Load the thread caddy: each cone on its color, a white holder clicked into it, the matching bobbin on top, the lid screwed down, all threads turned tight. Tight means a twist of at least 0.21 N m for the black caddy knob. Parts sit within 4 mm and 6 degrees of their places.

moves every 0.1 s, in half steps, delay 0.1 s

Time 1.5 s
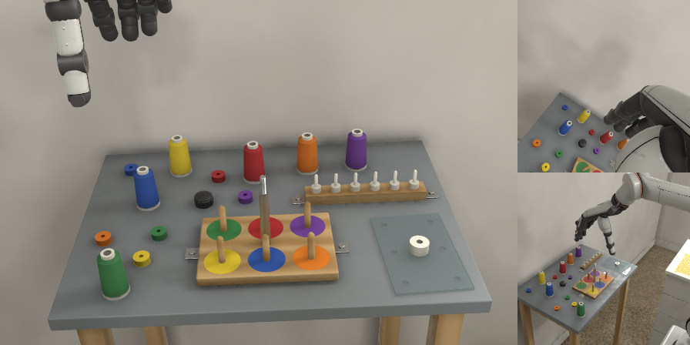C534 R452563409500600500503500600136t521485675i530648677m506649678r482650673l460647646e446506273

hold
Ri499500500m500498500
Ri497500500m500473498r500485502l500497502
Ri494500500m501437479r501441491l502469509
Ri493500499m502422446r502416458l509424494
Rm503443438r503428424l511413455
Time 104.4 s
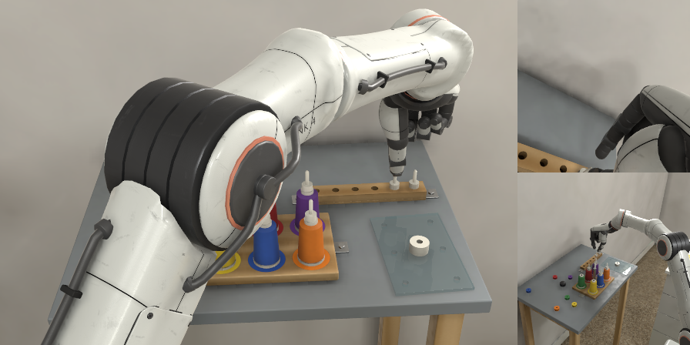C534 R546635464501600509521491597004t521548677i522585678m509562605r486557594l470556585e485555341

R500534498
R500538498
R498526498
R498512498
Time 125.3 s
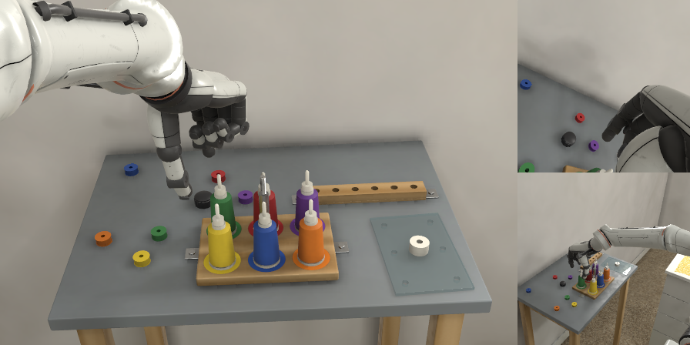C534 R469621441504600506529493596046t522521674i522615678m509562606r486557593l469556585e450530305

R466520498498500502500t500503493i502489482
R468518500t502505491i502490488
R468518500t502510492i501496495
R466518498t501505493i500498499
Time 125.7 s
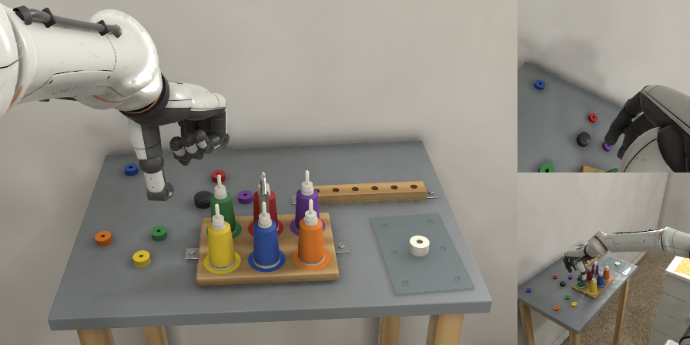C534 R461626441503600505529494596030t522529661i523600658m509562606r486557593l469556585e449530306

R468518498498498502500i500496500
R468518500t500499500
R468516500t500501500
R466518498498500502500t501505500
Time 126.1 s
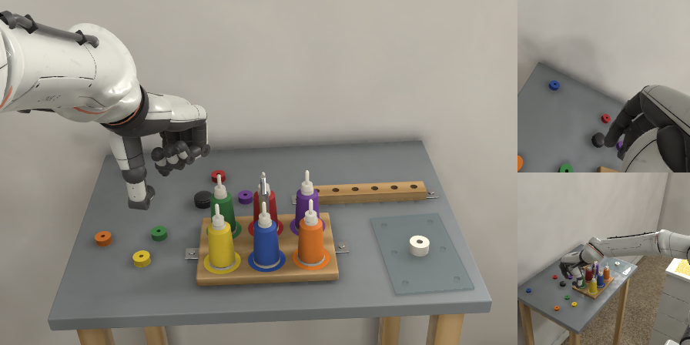C534 R454630441503600504528495596023t523534654i524595657m509562605r486557593l469556585e448530308

R468518498t500504500i500498499m500500499l501500499
R468518498t500502500i500500499m500499500l501500500
R470518498i500499499
R470518500498500502500t501501500i500501500m500500501
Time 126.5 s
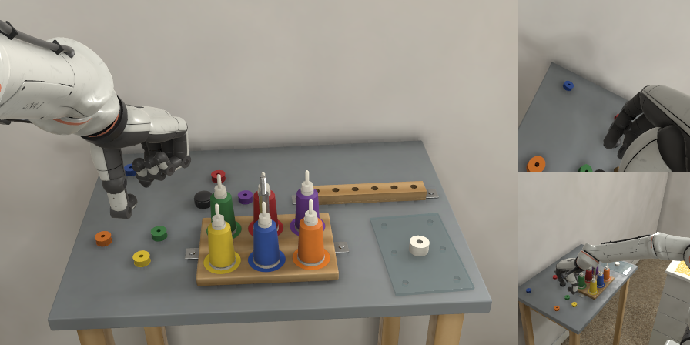C534 R447634441502600503528497596018t524538655i524594656m509562605r486557593l470556584e446531310

R468520500
R470520498
R472520498
R474518499500500502500
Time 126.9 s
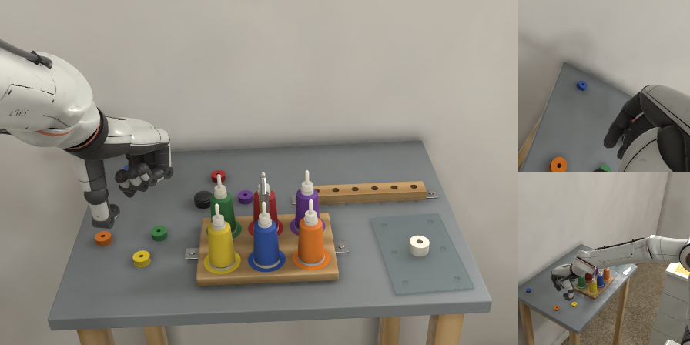C534 R440639441502600502528498596018t524539655i524595656m509562606r486557593l470555584e445531313

R474518499
R478518499
R482518499
R486516499
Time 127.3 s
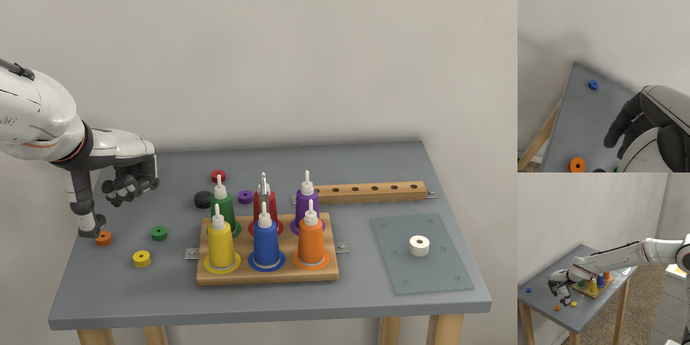C534 R434643441501600502529498596018t524539655i524595656m509562606r486557593l470555584e444532316

R488516497
R492514498498500502500
R494514498
R498510500
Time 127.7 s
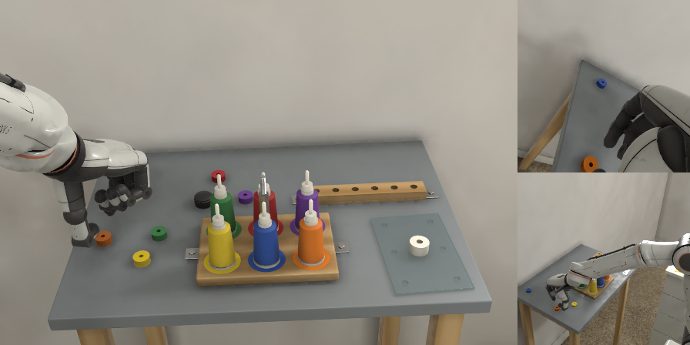C534 R431647441501600501528499596018t524539655i524595656m509562606r486557593l470555584e443533318

R500510498
R500506498
R500504498
R500502498
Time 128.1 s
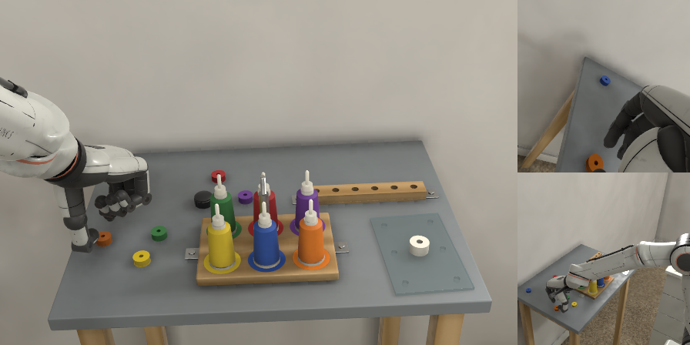C534 R431649441500600500529499596018t524539655i524595656m509562606r486557593l470555584e442533319

hold
hold
hold
hold
R502510498
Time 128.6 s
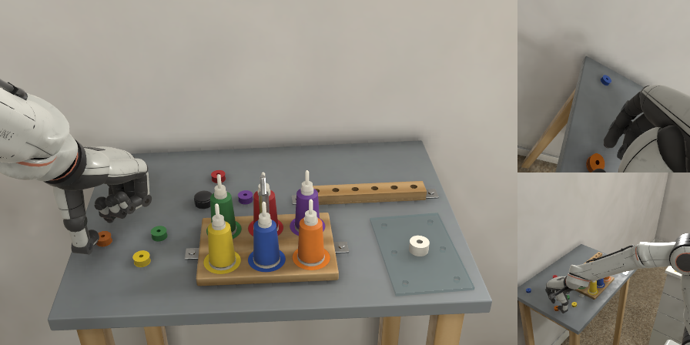C534 R431650441500600501528499596018t524539655i524595656m509562606r486557593l470555584e442534319

R502522498
R502526498
R502518498
hold
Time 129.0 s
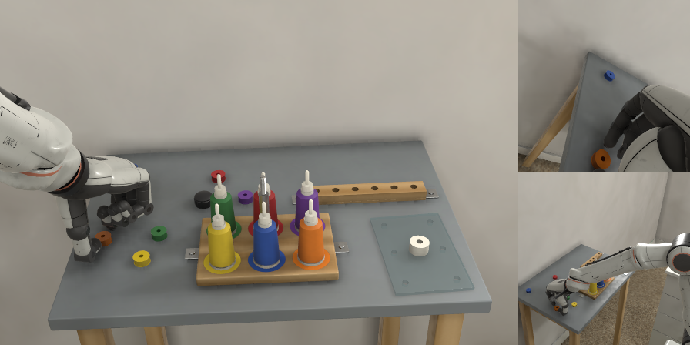C534 R431655441500600500528499596018t524539655i524595656m509562606r486557593l470555584e442534321

hold
hold
R500500500t500505500i500496501
hold
Ri501496500
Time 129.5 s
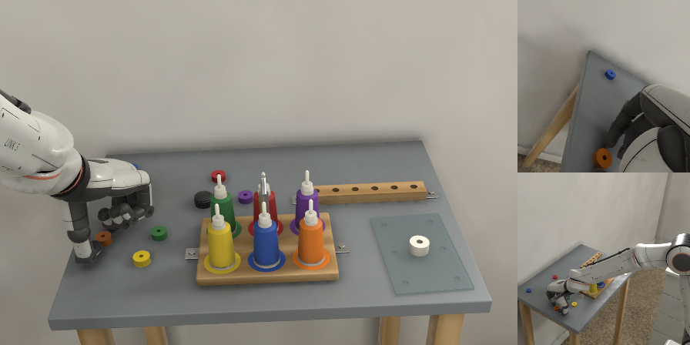C534 R431655441500600501529499596017t525540655i524594656m509562606r486557593l470555584e442534322

Ri501495500
Rt500501500i501495500
Rt500502500i500495500
Rt500503500i500496500
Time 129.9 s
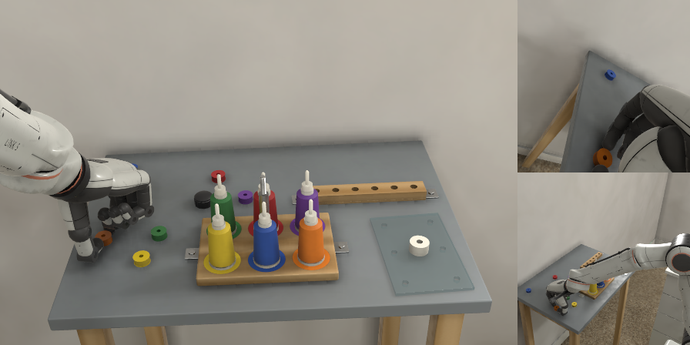C534 R431655441500600501529499596009t525544655i525588656m509562606r486557593l470555584e442535322

Rt500499500i500499500
Rt500502499i500497499m500500498r500501498l500500498
Rt501505497i501495497m500499495r500500496l500500496
Rt501507497i501494497r500500496l501501496
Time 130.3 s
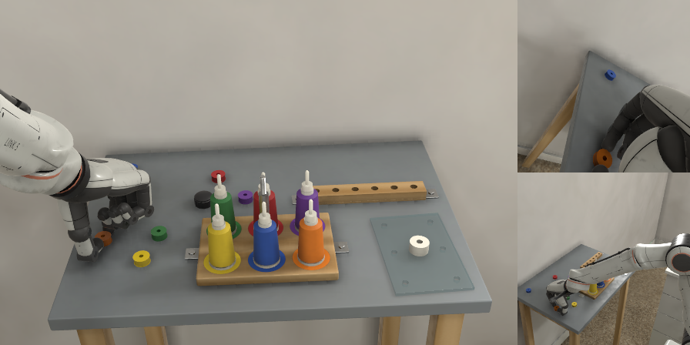C534 R431655441500600501529499596008t524544655i525586656m509562605r486557593l470556584e442535322

R502500498t501508497i501493498m500500495r500500496l501501496
R502488498m500500495r500500496l501501496
R504470498r500501496
R516448495m500500496r500501496l500501497
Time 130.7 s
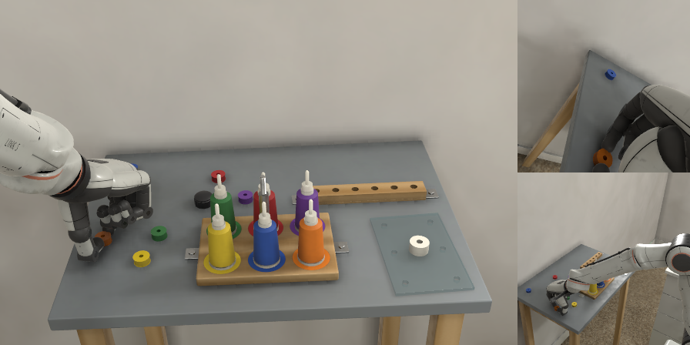C534 R431655441500600501529499596006t525546654i525585656m509561599r486557588l470557579e442534322

R539432490m500500496r500501496l500501497
R561426485
R573432482500500500500m500500496r499501496l500501497
R581438481500502500500
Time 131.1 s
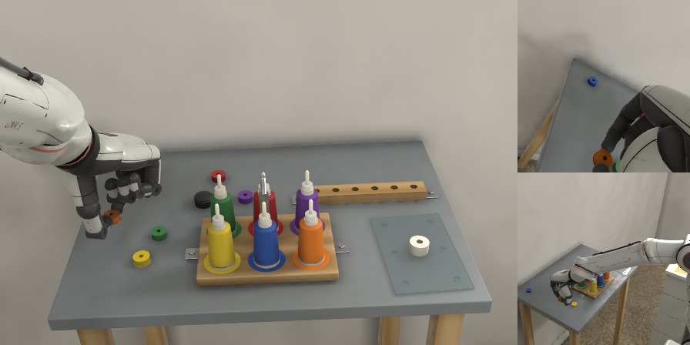C534 R438642440500600501528499596006t525546654i525585656m509561594r486558583l470558575e445532314

R585442479m500501497r499502498l500501498
R587446479
R591448479500502498500t500506498m500502498r500502499l500501499
R591452479
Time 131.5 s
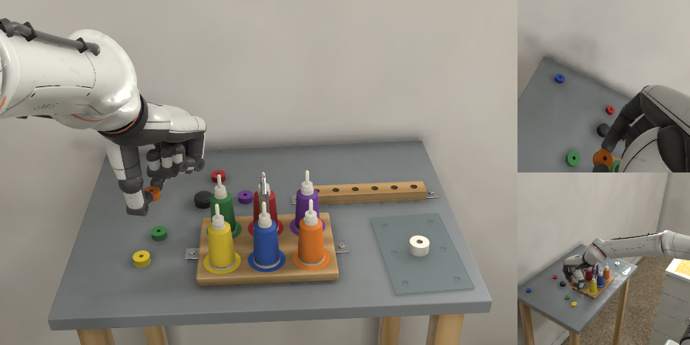C534 R456629435500600501529499596006t525546654i525585656m509562590r486559580l469559573e448529304

R591456479
R593462477500502500500
R595464477
R597468477500502498500
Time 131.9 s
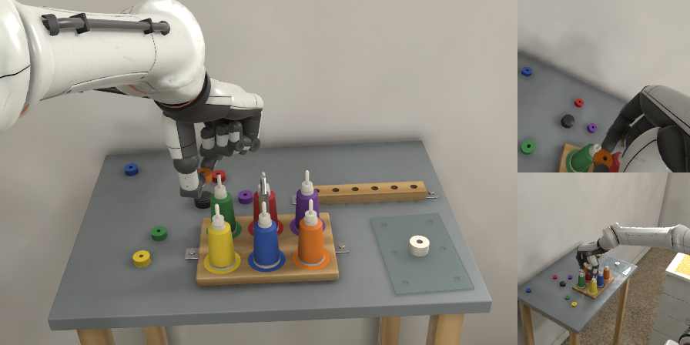C534 R476620431499600502530498595007t524546654i525585656m509563589r486560580l469560572e450529299

R597474477
R597486477498502498500
R595500477
R579518480500502498500
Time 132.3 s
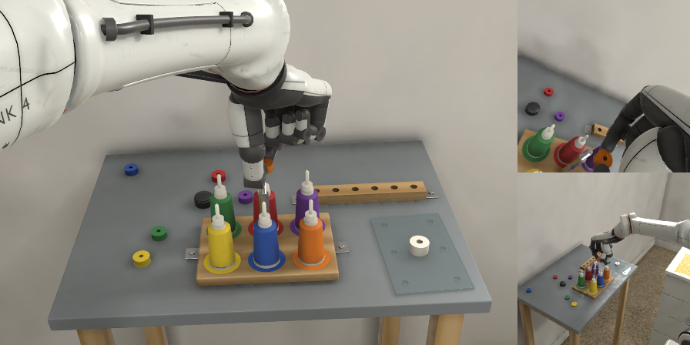C534 R497615426500600502531498595007t524546654i525585656m509563589r486560580l469560572e452529299

R553534487
R527538491
R510534495
R502518498
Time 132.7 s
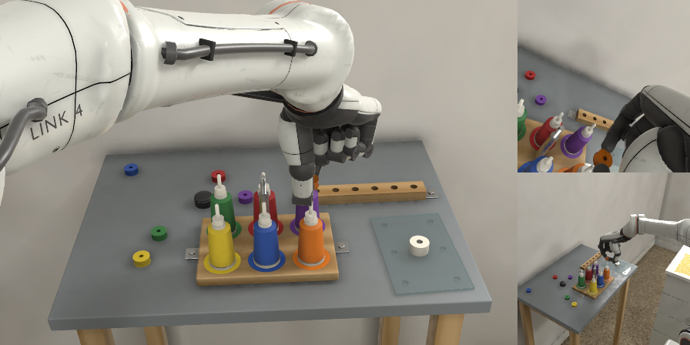C534 R510621424500600502532498595007t524546654i525585656m509563589r486560580l469560572e455529302

R500506500
hold
hold
hold
